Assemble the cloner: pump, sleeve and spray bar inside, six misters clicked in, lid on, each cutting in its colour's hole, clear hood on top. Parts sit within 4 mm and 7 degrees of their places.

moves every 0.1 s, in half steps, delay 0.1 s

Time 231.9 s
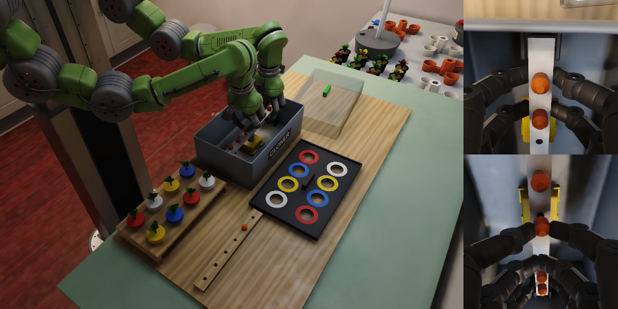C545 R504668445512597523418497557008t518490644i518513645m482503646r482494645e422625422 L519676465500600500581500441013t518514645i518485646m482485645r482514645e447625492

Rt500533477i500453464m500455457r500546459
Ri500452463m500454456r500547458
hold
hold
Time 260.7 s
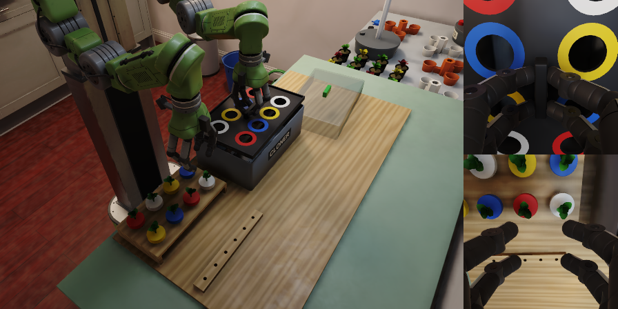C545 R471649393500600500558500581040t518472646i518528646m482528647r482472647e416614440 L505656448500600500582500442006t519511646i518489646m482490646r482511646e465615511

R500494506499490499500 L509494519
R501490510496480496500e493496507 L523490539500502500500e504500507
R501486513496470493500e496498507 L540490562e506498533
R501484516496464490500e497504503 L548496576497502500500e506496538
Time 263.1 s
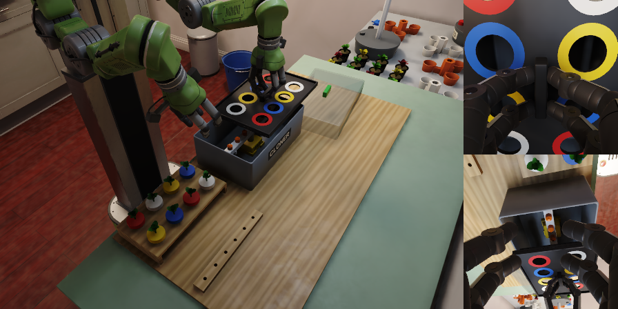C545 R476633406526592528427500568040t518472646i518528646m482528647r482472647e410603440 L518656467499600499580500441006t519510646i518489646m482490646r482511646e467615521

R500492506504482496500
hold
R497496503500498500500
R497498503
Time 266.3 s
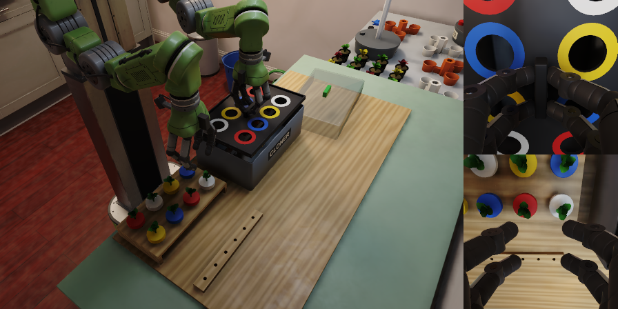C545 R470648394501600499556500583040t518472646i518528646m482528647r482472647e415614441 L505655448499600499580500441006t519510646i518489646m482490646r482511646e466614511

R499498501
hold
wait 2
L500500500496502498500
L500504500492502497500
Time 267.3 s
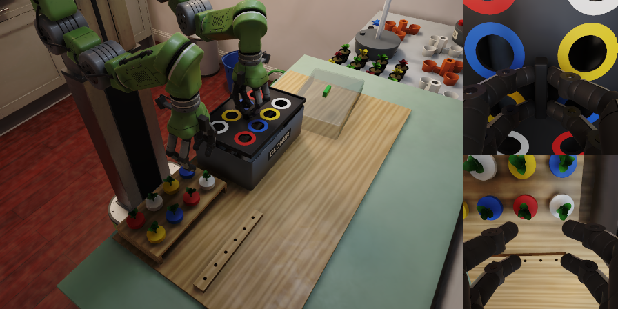C545 R470649394500600500558500581040t518472646i518528646m482528647r482472647e415614440 L505657447501600496580497440006t519510646i518489646m482490646r482511646e465617512

L498504507
L498508504503500500500
L500508500504500502500
L499508499506500503500
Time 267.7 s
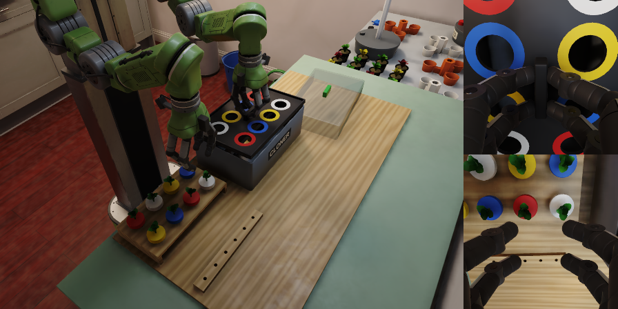C545 R470649393500600500558500581040t518472646i518528646m482528647r482472647e415614440 L505659448501600496580497440006t519510646i518489646m482490646r482511646e465618513

L499506499
L499502499503500500500
L499500501
hold
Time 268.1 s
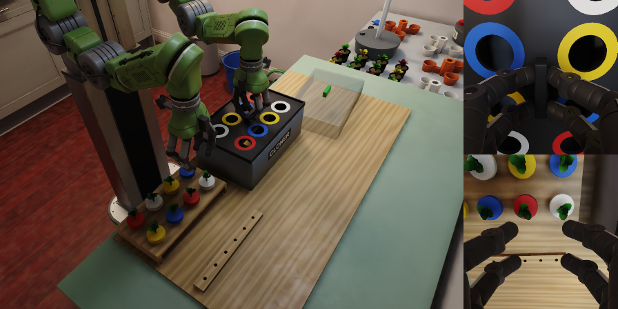C545 R470649393500600500558500581040t518472646i518528646m482528647r482472647e415614440 L505661448499600499580500440006t519510646i518489646m482490646r482511646e465617511

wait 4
L500498503
hold
hold
hold
R503518511 Lt500487494i500520490m500520490r500480491
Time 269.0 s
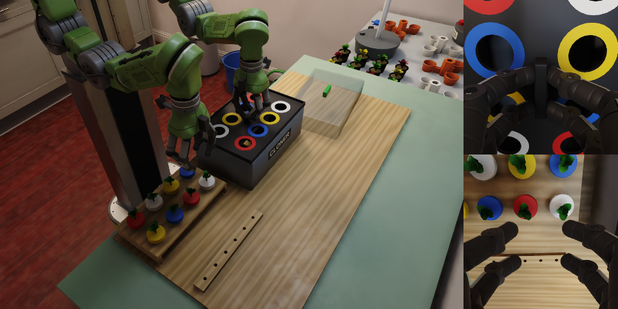C545 R470649393500600500558500581040t518472646i518528646m482528647r482472647e415614440 L505661448499600500580500440006t519510646i518489646m482490646r482511646e466617511

R505542520e497524511 Lt500499500i500501500m500501500r500499500
R509564527e493528518 Lt500501500i500499500m500499500r500501500
R512574530500498500500 Lt500501500i500499500m500499500r500501500
R512572530 Lt500502499i500499499m500499499r500501499
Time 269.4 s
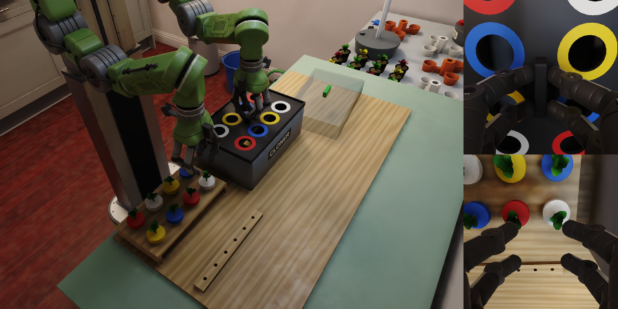C545 R472659397500600500558500581040t518472646i518528646m482528647r482472647e414618443 L505661448499600500580500440010t519513646i518487646m482488646r482513646e466617511

R511556523 L501496504t500502499i500498499m500498499r500502499
R507536516 L507478513t500507500i500493500m500492500r500507500
R503516509 L516460529500498500500
R500504506 L535464557500496500500
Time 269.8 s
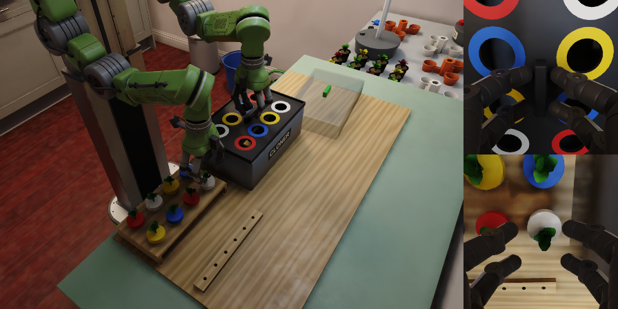C545 R474669401499600500558500582040t518472646i518528646m482528647r482472647e413625445 L507658449499600500580500440019t519518646i518483646m482483646r482518646e466616511

L553478582500496500500
L563488595500496500500
Re501502499 L564488596501494499500e510484540
Re501504499 L563488595501494499500e509478538
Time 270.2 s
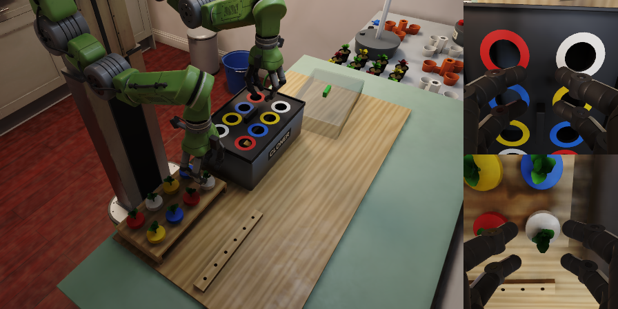C545 R474670402500600500558500582040t518472646i518528646m482528647r482472647e413626445 L518653466499600499582500443025t519520646i518480646m482479646r482521646e467614519

L563488595501494499500
L561490593
L563488595501496499500
L563488595501494499500
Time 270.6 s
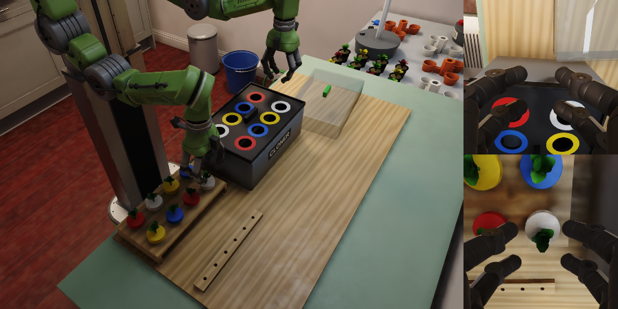C545 R474670401500600500558500582040t518472646i518528646m482528647r482472647e413626445 L531651485500600499584500446025t519520646i518480646m482479646r482521646e470610527

L561488593
L555490583503496500500
L545490568503496500500
L527492543
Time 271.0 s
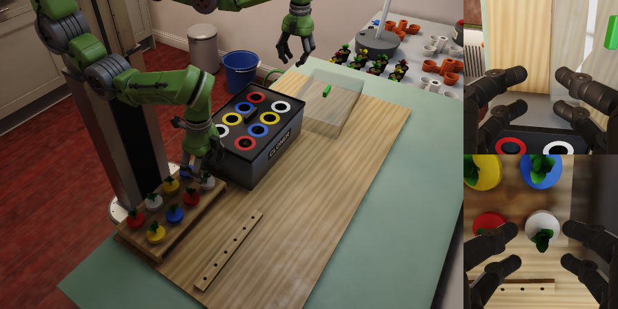C545 R474670402500600500558500582040t518472646i518528646m482528647r482472647e413626445 L544649503499600500586500449025t519520646i518480646m482479646r482521646e475608532

L511496520
hold
L499498501
hold
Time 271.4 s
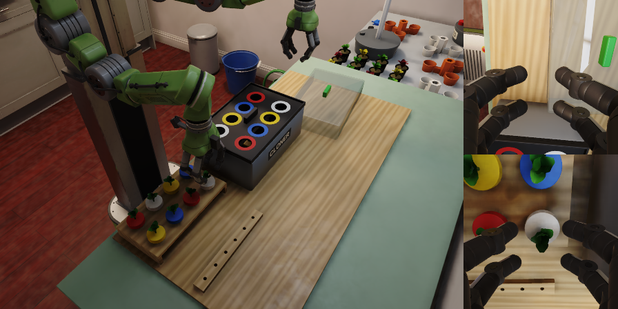C545 R474670402500600500558500582040t518472646i518528646m482528647r482472647e413626445 L547649508500600500586500449025t519520646i518480646m482479646r482521646e477606533

hold
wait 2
L496498498
hold
hold
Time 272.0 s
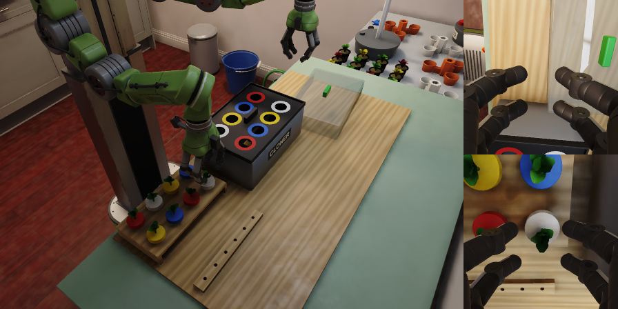C545 R474670402500600500558500582040t518472646i518528646m482528647r482472647e413626445 L547649507500600500586500449025t519520646i518480646m482479646r482521646e477606533

hold
R498522504
R500544506
R498552504
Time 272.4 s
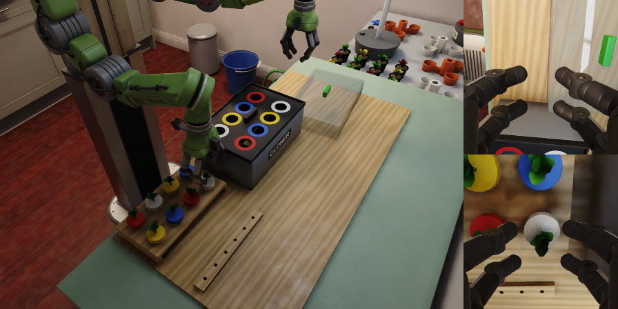C545 R474671402500600500558500582040t518472646i518528646m482528647r482472647e413627446 L547648507500600500586500449025t519520646i518480646m482479646r482521646e477606533

R499542501
R497526500
hold
hold
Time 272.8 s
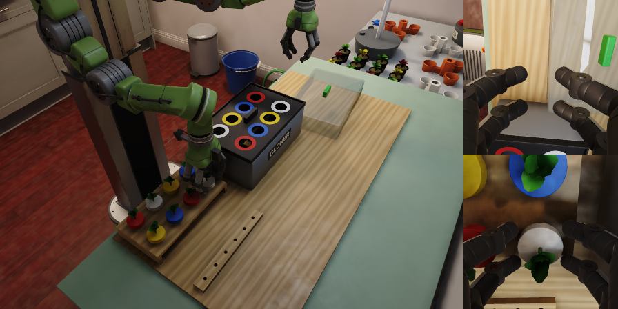C545 R474681402499600500558500582040t518472646i518528646m482528647r482472647e412630446 L547648507500600500586500449025t519520646i518480646m482479646r482521646e477606533

hold
R499500501t500505500i500496500m500495500r500505500
R500502500
Rt500505500i500496500m500495500r500505500
Rt500505500i500496500m500495500r500505500
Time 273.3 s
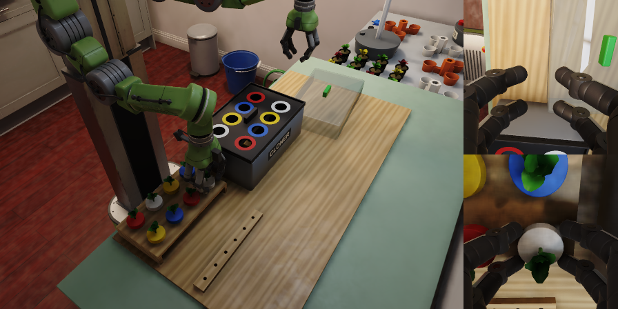C545 R474681402500600500558500582032t518476646i518525646m482524647r482476647e412630446 L547648507500600500586500449025t519520646i518480646m482479646r482521646e477606533

Rt500504500i500496500m500495500r500505500
R499494501t500499500i500496500m500500499r500505500
R499468501t500501500i500499500m500497499r500502500
R501438504t500506498i500495498m500492497r500506497
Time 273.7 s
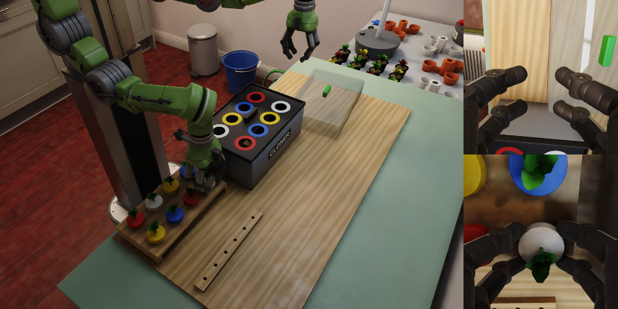C545 R475681402500600500558500582028t518478647i518522647m482522647r482479647e412630446 L547648507500600500586500449025t519520646i518480646m482479646r482521646e477606533

R511412514t500510497i500490497m500487496r500511496
R523402530500500500500t500510496i500487495m500485495r500513495
R539402543t500509497i500487496m500486496
R548412556i500488496
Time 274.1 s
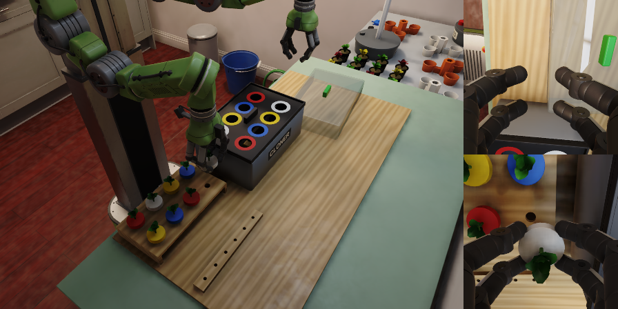C545 R478662406500600499558500582025t518480646i518521646m482520646r482481646e415624446 L547648507500600500586500449025t519520646i518480646m482479646r482521646e477606533

R558430566
R565448574
R572470581
R574486584
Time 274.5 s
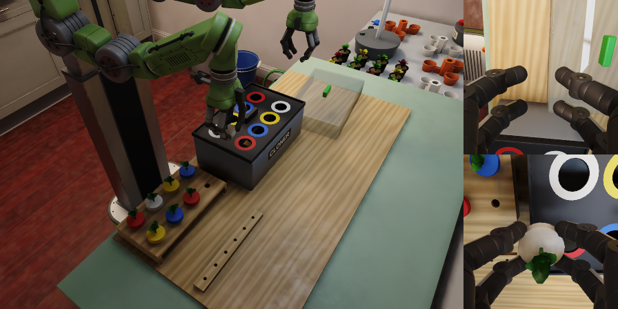C545 R491649420500600499558501582025t519480646i518521646m482520646r482481646e423614448 L547648507500600500586500449025t519520646i518480646m482479646r482521646e477606533

R576498585
R576502585
R574502587
R573502585
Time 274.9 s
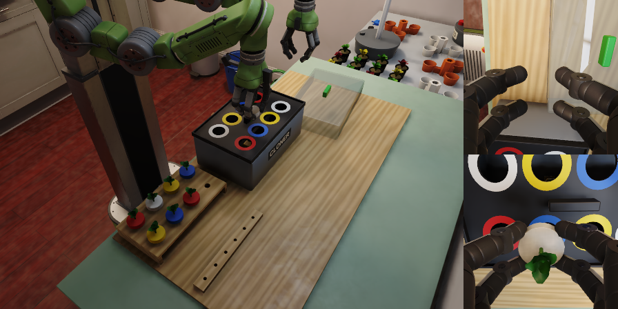C545 R508648438499600499558501582025t519480646i518521646m482520646r482481646e435612453 L547649507500600500586500449025t519520646i518480646m482479646r482521646e477606533

R573502585
R573502582
R563506572
R550512558502502496500
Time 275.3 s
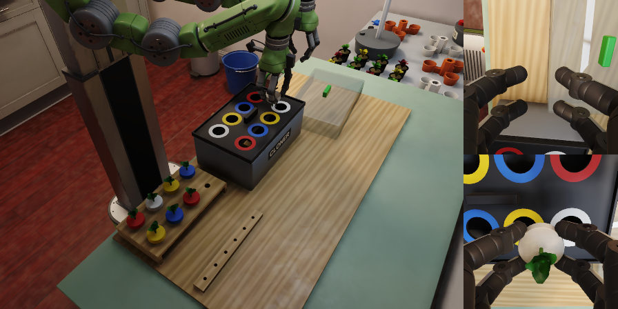C545 R524649456499600499558501582025t519480646i518521646m482520646r482481646e449610460 L547649507500600500586500449025t519520646i518480646m482479646r482521646e477606533

R528514532
R510510510
hold
R494500497
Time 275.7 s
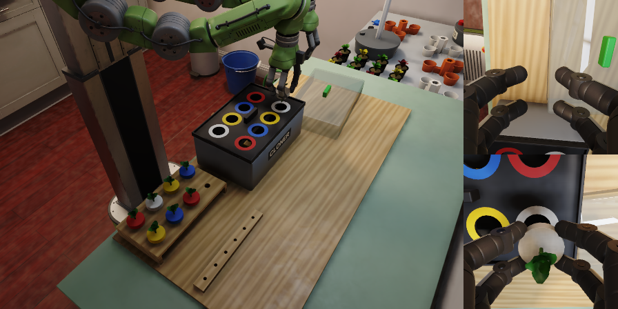C545 R529652462500600500558500581025t519480646i518521646m482520646r482481646e454608463 L547649508500600500586500449025t519520646i518480646m482479646r482521646e477606533

Re496468498
hold
hold
hold
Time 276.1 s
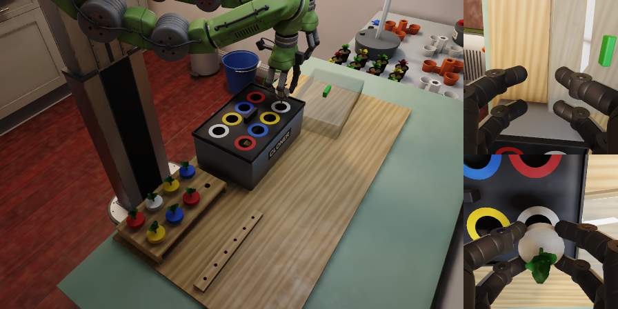C545 R529652462500600500558500581025t519480646i518521646m482520646r482481646e454609463 L547648507500600500586500449025t519520646i518480646m482479646r482521646e477606533

R496498498
R494498497
hold
hold
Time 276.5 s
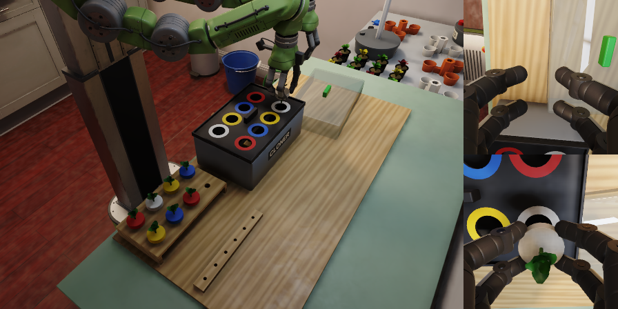C545 R529652462500600500558500581025t519480646i518521646m482520646r482481646e454609463 L547649507500600500586500449025t519520646i518480646m482479646r482521646e477606533

hold
R496498496
R494502494
R496520496
R496538498
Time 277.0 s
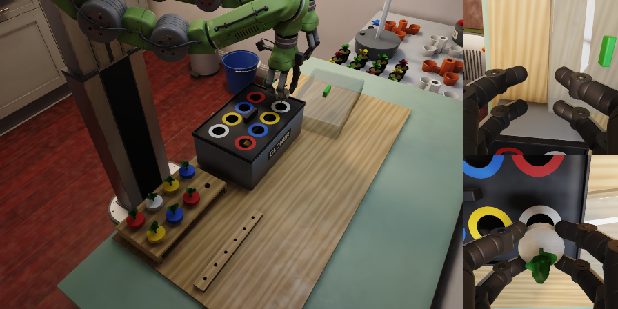C545 R529652461500600500558500581025t519480646i518521646m482520646r482481646e453609463 L547649508500600500586500449025t519520646i518480646m482479646r482521646e477606533

R496544498
R496540498
R497524500
hold
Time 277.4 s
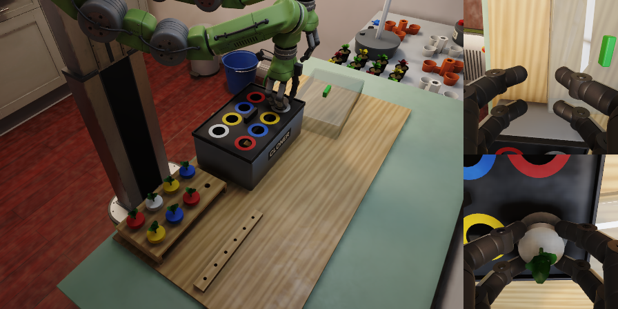C545 R529661461500600500558500581025t519480646i518521646m482520646r482481646e452612463 L547649507500600500586500449025t519520646i518480646m482479646r482521646e477606533

hold
hold
R496500498t500504498i500494498m500493498r500506498
Rt500501500i500499500m500499500r500501500
Rt500499500i500501500m500501500r500499500
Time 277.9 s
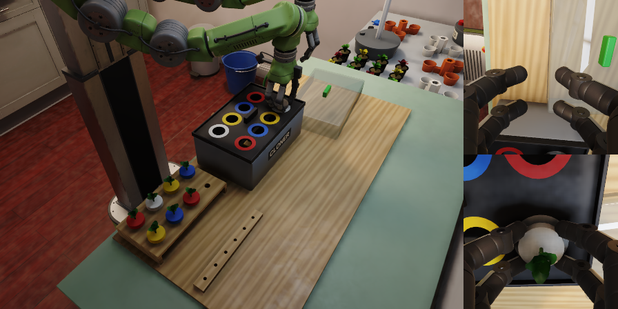C545 R529662461500600500558500581025t519480646i518521646m482520646r482481646e452613463 L547649507500600500586500449025t519520646i518480646m482479646r482521646e477606533

Rt500499500i500502500m500502500r500499500
Rt500498500i500502500m500502500r500498500
R497494500t500497500i500503500m500503500r500497500
R497470500t500494500i500506500m500506500r500493500
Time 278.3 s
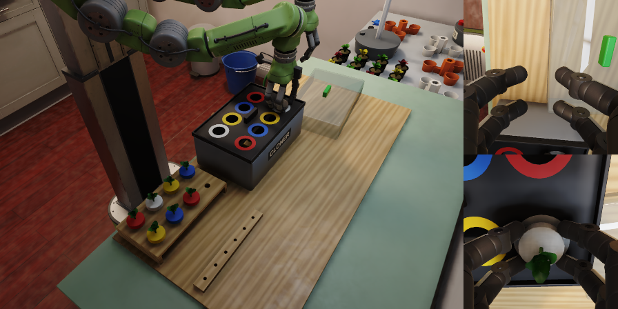C545 R529662461500600500558500581029t519478646i518523646m482522646r482479646e452613463 L547649507500600500586500449025t519520646i518480646m482479646r482521646e477606533

R493444496i500504500m500505500
R478428480m500503500r500496500
R461432459r500499500
R443458438
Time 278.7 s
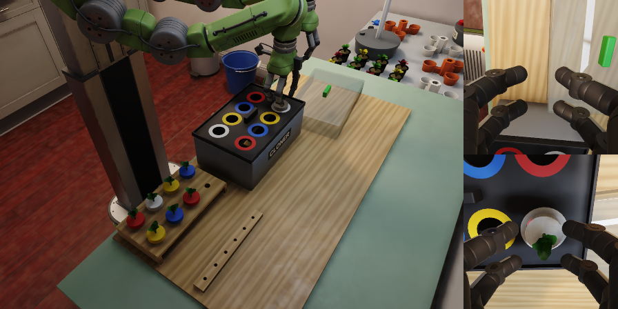C545 R527653459501600500558500581040t519472646i518528646m482528647r482472646e452611462 L547649508500600500586500449025t519520646i518480646m482479646r482521646e477606533

R430486423
R423500416
R421502415
R421504415500498503500
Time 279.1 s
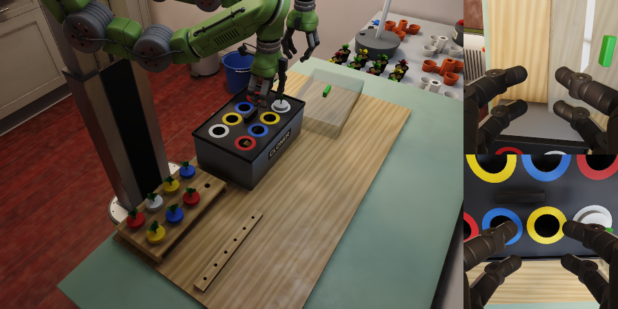C545 R515648445501600500558499581040t519472646i518528646m482528647r482472646e443613456 L547649507500600500586500449025t519520646i518480646m482479646r482521646e477606533

R423504416
R423504416
R423508416
R423516416499500501500
